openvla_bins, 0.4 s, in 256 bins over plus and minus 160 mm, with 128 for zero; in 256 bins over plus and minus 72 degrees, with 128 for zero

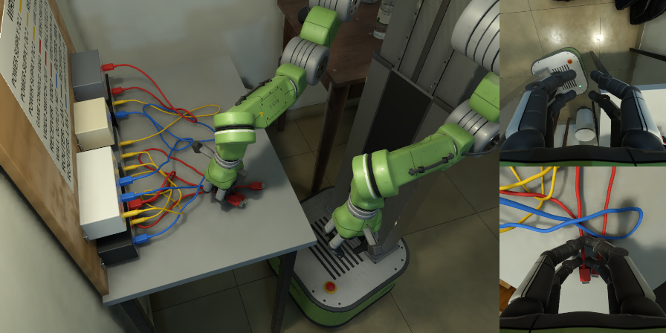R -76 62 981, -19 54 82, 49 -67 55, 0, tips 18 -1 147, 18 7 148, -18 10 147, -18 -8 147. L 215 172 877, -1 62 78, -98 15 -13, 20, tips 18 18 147, 18 -18 147, -18 -18 147, -18 18 147. Base. Camera 841, 0 -63 -78

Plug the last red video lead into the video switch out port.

150 140 115 129 131 131 0 128 118 139 128 139 145 128 140 145 128 116 145 128 128 128 128 128 128 40 128 128 128 128 128 128 128 128 128 128 128 128 128 128 128
